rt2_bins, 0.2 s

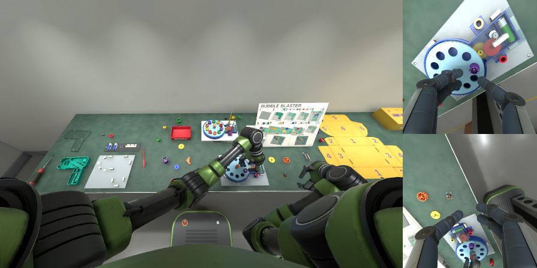R 296 -483 914, 0 0 -100, -94 34 0, 24, tips 0 -21 145, 12 20 146, -12 20 146. L 395 -256 841, -3 10 -99, -71 -71 -5, 26, tips 0 22 146, 12 -21 147, -12 -22 147. Base. Head 0 54. Camera 105 -3 1565, 58 0 -81, 0 -100 0

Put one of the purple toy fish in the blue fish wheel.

0 128 128 128 128 128 128 207 128 128 128 128 128 128 128 128 128 135 140 128 125 124 128 201 128 128 128 128 128 128 128 128 128 128 128 128 128 128
